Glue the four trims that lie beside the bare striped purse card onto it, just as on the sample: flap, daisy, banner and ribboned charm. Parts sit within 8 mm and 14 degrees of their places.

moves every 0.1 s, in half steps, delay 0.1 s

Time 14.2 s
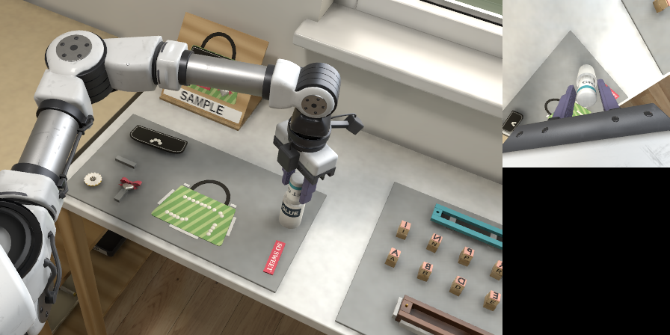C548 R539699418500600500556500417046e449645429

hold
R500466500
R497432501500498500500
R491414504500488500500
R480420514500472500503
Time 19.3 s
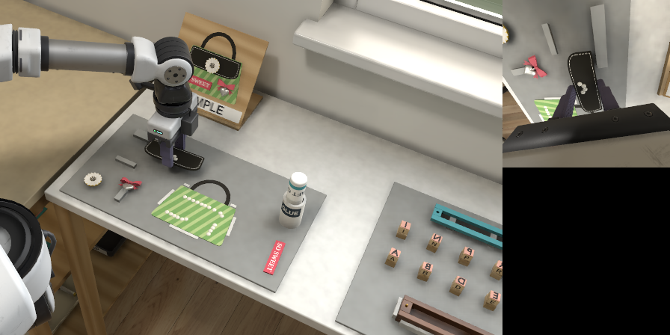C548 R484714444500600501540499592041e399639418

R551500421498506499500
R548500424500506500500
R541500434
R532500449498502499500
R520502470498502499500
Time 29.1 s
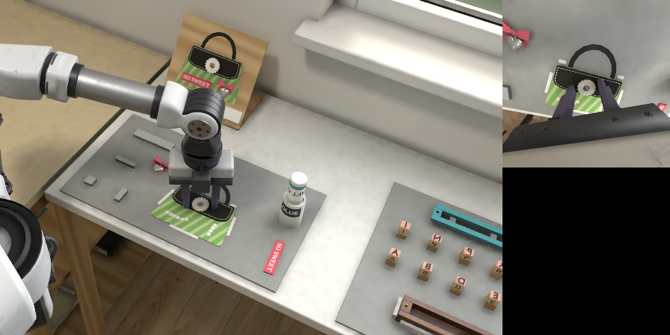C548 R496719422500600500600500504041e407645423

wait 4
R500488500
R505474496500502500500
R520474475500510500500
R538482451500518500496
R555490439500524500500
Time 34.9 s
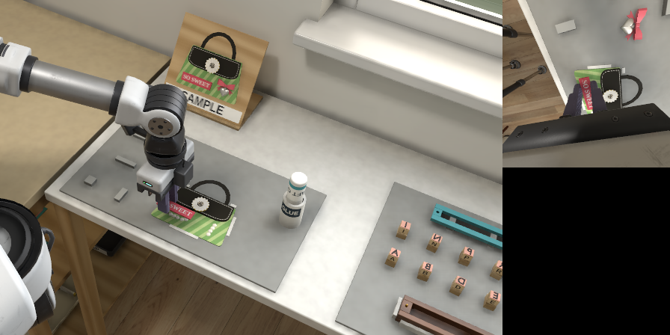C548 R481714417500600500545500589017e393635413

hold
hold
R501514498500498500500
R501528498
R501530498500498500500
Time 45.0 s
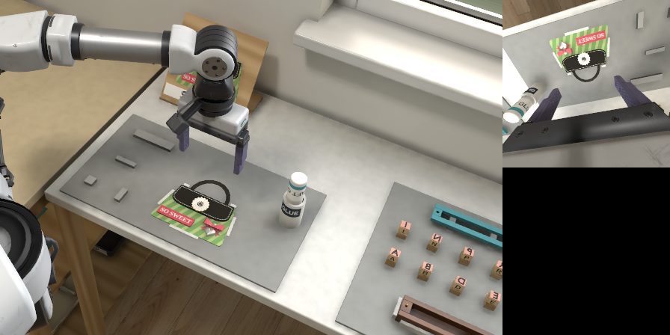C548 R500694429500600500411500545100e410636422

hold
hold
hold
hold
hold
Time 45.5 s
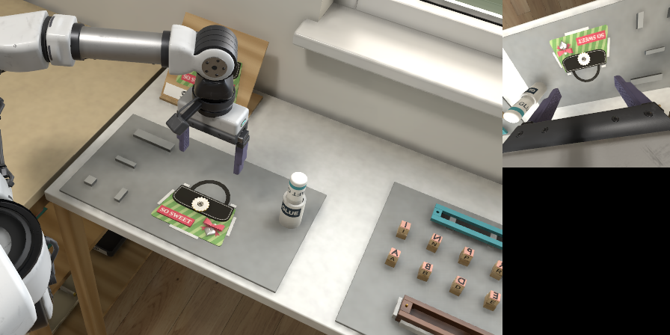C548 R500694429500600500411500545100e410636422

hold
hold
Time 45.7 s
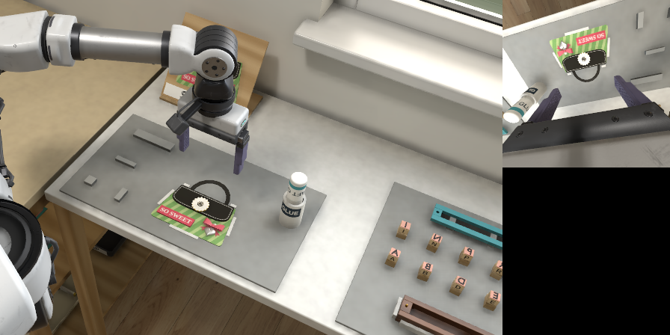C548 R500694429500600500411500545100e410636422

hold
hold
hold
hold
hold
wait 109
done
